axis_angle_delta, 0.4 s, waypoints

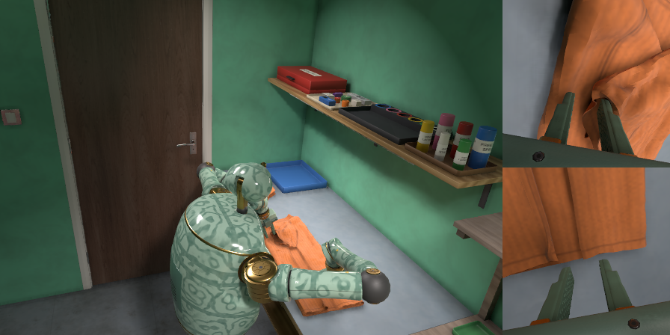R 456 -132 88, 23 0 -97, 97 1 23, 32. L 389 364 39, 35 1 -94, 94 1 35, 29. Base. Camera -287 -1055 1107, 33 85 -42, 94 -34 5

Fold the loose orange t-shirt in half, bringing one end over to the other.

right position: 0.0 0.0 -0.1; rotation: -0.82 -0.58 -0.06 0.2
left position: -0.1 0.0 0.9; rotation: -0.11 0.99 0.01 2.1
base: 0.0 0.0 0.0
